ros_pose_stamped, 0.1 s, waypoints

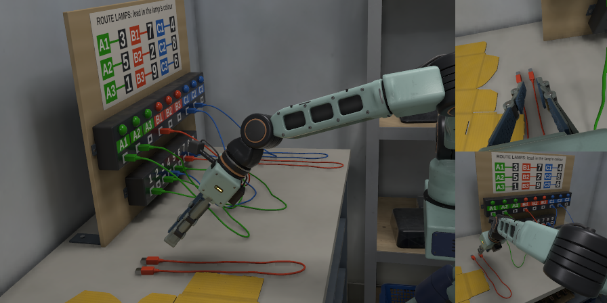R 588 358 73, 65 15 -74, 22 -98 0, 27. Base. Camera 145 1249 570, 32 -89 -32, -95 -31 -7
pose: {position: {x: 0.5877, y: 0.3584, z: 0.0733}, orientation: {x: -0.928, y: -0.104, z: -0.355, w: 0.040}}
gripper: {position: 0.0272}
base: {forward: 0.0000, left: 0.0000, turn_left: 0.000}

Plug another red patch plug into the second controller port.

pose: {position: {x: 0.6225, y: 0.3647, z: 0.0333}, orientation: {x: -0.928, y: -0.103, z: -0.356, w: 0.038}}
base: {forward: -0.0004, left: 0.0000, turn_left: 0.000}
